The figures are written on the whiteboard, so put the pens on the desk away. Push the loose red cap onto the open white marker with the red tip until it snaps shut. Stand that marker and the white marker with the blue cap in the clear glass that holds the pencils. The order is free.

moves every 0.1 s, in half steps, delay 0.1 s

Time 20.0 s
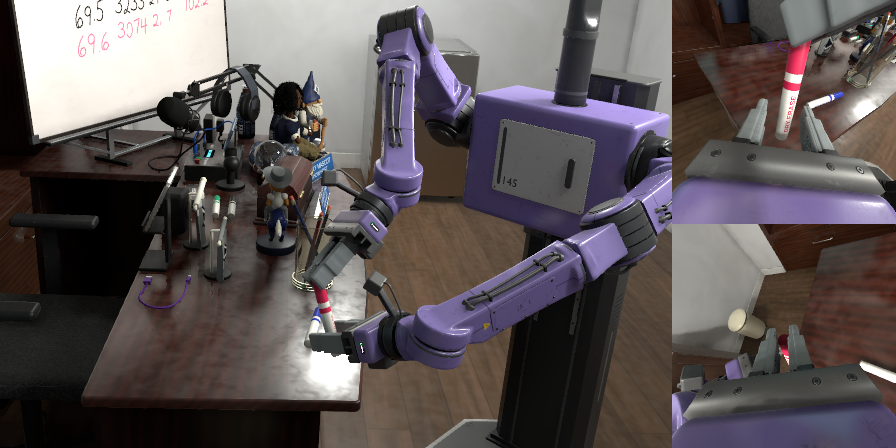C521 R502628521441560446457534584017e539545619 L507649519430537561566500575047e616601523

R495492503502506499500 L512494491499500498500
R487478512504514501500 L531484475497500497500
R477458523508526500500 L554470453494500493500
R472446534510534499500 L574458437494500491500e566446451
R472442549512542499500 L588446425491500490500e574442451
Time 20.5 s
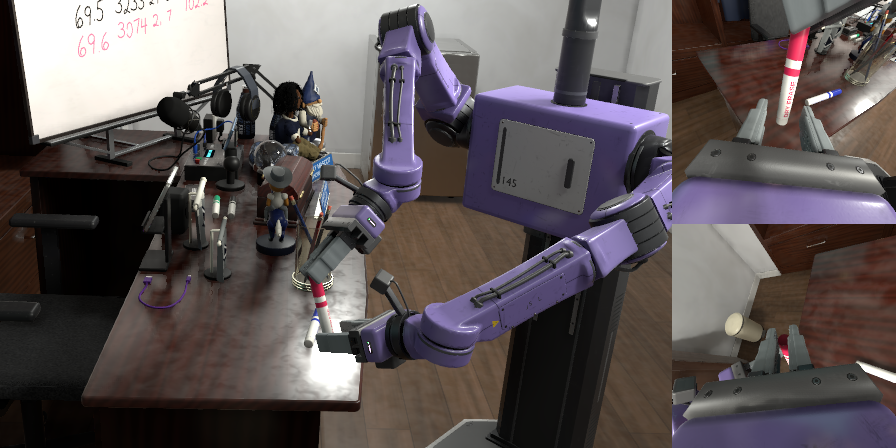C521 R499624523437562453465531588017e541543619 L513646515431540560566500575047e622595517

R473448563514546498500 L591438422491500490500
R481456575514546498500 L589432422491500488500
R485466585516548498500 L586430425491500488500
R489474592514548498500 L576434436491502490500
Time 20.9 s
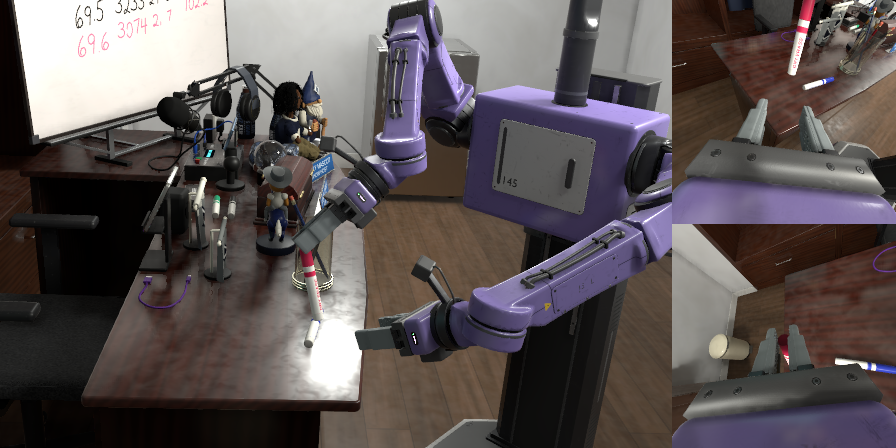C521 R495615534428565475489525596017e545539621 L528636501433547557565500576047e635585511

R493480597514548498500e531478506 L561448449494502491500
R496482600514548498500 L541464466
R498482602516548498500 L520482482497500497500
R498482602516548498500
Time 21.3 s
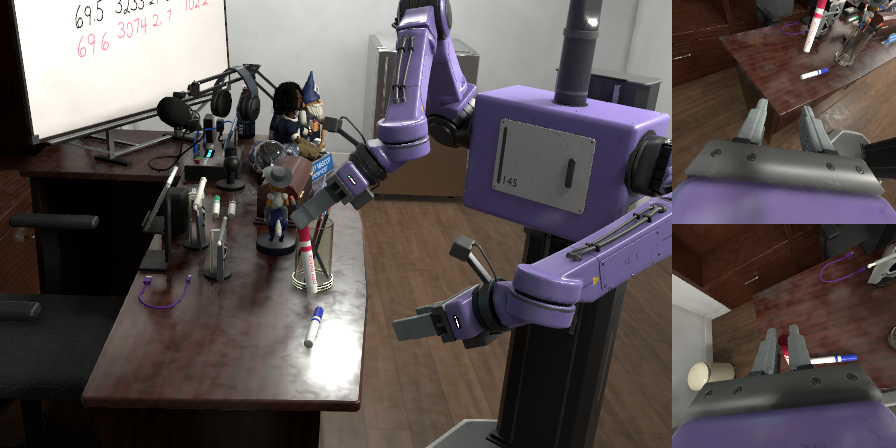C521 R494612548426567497512518598017e549536623 L537628493435552556565500576047e639580510

R498482602516548500500
R498482602515548500500
R500482601515548500500
R500482601514548498500
